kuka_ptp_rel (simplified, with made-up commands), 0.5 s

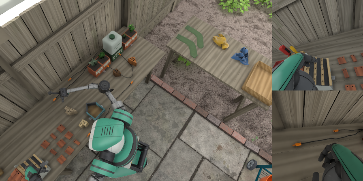R joints 118 43 -88 81 -104 91 -78, 663 -218 120, 4 39 -92, 49 -81 -32, 17, tips 17 24 106, 17 69 107, 6 44 74, -10 40 66, -22 39 60. L joints 112 75 -47 102 95 -98 33, 490 336 307, -1 -23 -97, -100 1 1, 96, tips 15 12 123, 21 -106 124, 4 -106 125, -13 -107 122, -28 -104 102. Torso joints 124. Base. Camera -45 193 1678, 6 -42 -91, -95 -31 8

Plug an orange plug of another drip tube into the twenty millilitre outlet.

R: PTP_REL {A1 -4.62, A2 -3.00, A3 -1.97, A4 -8.96, A5 -5.50, A6 -14.82, A7 -21.18}
R: GRIP(18.0)
